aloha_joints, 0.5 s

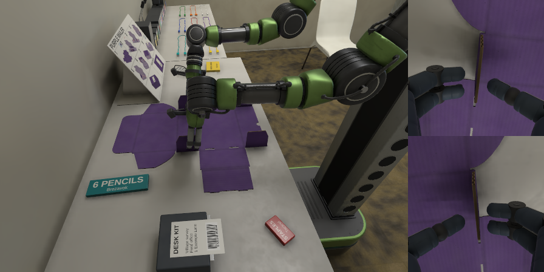R joints -3 23 68 41 -80 87, 645 -118 55, 17 1 -99, -1 -100 -2, 24, tips 0 -21 129, 12 20 130, -12 20 130. L joints -3 23 68 40 -81 86, 645 123 55, 17 -1 -99, 0 -100 1, 25, tips 0 22 129, 12 -21 131, -12 -20 130. Torso joints 748. Base. Camera 620 660 571, -2 -73 -68, -100 6 -3
[-0.048, 0.399, 1.185, 0.707, -1.413, 1.506, 0.20, 0.000, 0.022, 0.129, 0.012, -0.021, 0.131, -0.012, -0.020, 0.130, -0.056, 0.401, 1.180, 0.713, -1.405, 1.512, 0.19, 0.000, -0.021, 0.129, 0.012, 0.020, 0.130, -0.012, 0.020, 0.130, 0.748, 0.000, 0.000, 0.000]

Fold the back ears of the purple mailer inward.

[-0.048, 0.399, 1.182, 0.707, -1.410, 1.504, 0.06, 0.000, 0.012, 0.129, 0.012, -0.011, 0.131, -0.012, -0.011, 0.130, -0.057, 0.403, 1.174, 0.713, -1.401, 1.509, 0.06, 0.000, -0.013, 0.129, 0.012, 0.011, 0.130, -0.012, 0.011, 0.130, 0.748, 0.000, 0.000, 0.000]
